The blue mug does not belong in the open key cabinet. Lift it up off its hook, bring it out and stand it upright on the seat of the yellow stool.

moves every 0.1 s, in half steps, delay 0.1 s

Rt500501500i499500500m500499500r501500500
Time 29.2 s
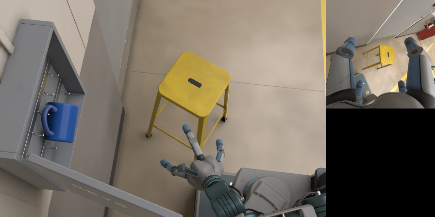C568 R521779323473565571593500536160t500407658i593500658m500593658r407500658e600737273

Rt500508501i498500500m500498500r502500500
Rt500510501i496500501m500497500r519500506
Rt500511501i495500501m500496501r519500506
Rt500512501i494500501m500495501r519500505
Rt500513500i495500501m500494501r520500503
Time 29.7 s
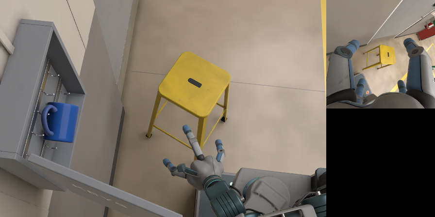C568 R521779323473565570593500536156t500415659i590500658m500591658r416500660e600737273

Rt500513499i494500500r520500502
Rt500511498i494500500m500495500r520500501
Ri494500500m500495500r520500500
Ri493500500m500494500r520500499
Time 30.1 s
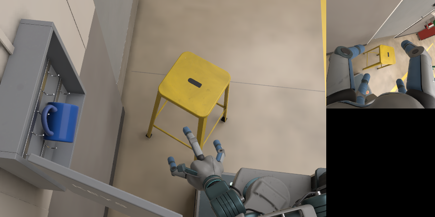C568 R521779323473565571593500536132t500433658i582500659m500584659r442500665e600737273

Ri493500500m500494500r519500498
Ri493500500m500494500r519500497
Ri493500500m500494500r519500496
Ri493500499m500494499r519500494
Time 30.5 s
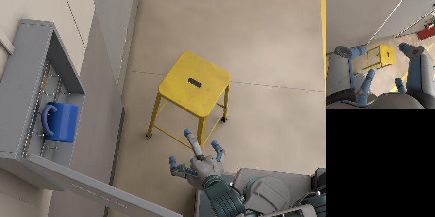C568 R521779323473565571593500536122t500436657i574500659m500577659r465500663e600737273

R486498504498500501500i493500499m500494499r518500493
R467496510493500503500i493500499m500494499r518500492e479490481
R443494518487500506500i494500499m500493499r517500491e464486478
R426492526482500510500r516500490
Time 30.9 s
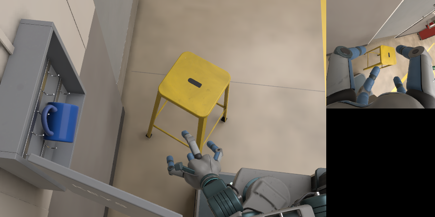C568 R518779324472567569593502536114t500436657i566500658m500569658r486500656e598736272

R409488531478496514500r516500489
R400482535476494519500r515500489
R399474533475490524500r514500488
R404470531478486529500r513500487
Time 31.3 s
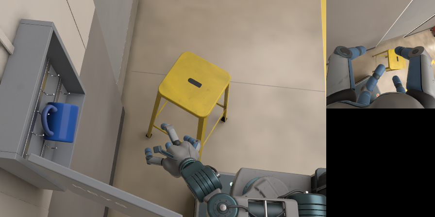C568 R499776330465574558592516535110t500436657i562500658m500564657r505500644e586733273

R417464525482484534500r512500487
R428460520485482535500r509500489
R437458516485482535500r506500491
R447456514486482537500r503500492
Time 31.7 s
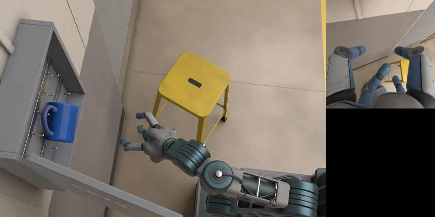C568 R482771335448572545584536539109t500436657i562500657m500564657r519500631e582734282

R456454510487480536500r502500493
R463452505487480536500r501500494
R467452505487480536500r501500494
R474452505487480536500r501500494
